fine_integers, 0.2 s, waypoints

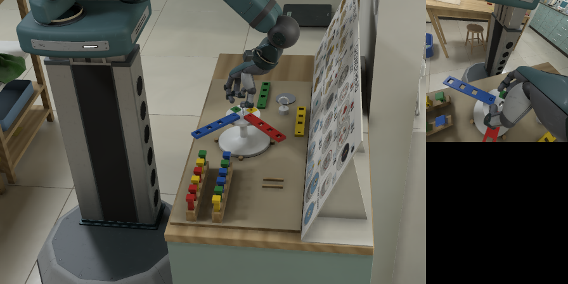R 201 483 134, 40 -14 -90, -72 -66 -22, 21, tips 16 22 106, 17 72 108, 6 44 74. Base. Camera 1602 710 1061, -79 -17 -59, -16 98 -6
20134,48332,13429,-27444,12757,-6736,2074,1646,2183,10605,1697,7154,10755,577,4361,7377,0,0,0

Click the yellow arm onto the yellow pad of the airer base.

19165,50501,13922,-23166,16362,-8022,2086,1639,2182,10601,1762,7200,10740,575,4362,7389,-4,0,-1
